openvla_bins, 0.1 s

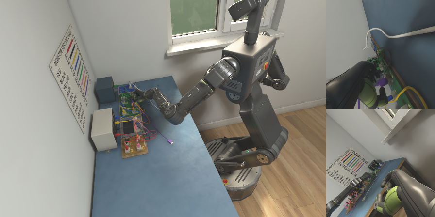R 344 -234 1421, -67 58 -46, -72 -39 57, 9, tips 18 30 106, 18 64 108, 7 44 74, -10 40 66, -21 39 60. L -222 -46 1404, -83 53 18, 20 59 -78, 17, tips 17 -25 107, 17 -69 108, 7 -44 74, -10 -40 66, -22 -39 59. Base. Camera 898, -9 -76 -65

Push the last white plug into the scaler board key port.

128 128 128 128 128 128 23 128 128 128 128 128 128 128 128 128 128 128 128 128 128 128 133 124 126 128 128 128 42 128 128 128 128 128 128 128 128 128 128 128 128 128 128 128 128 128 128
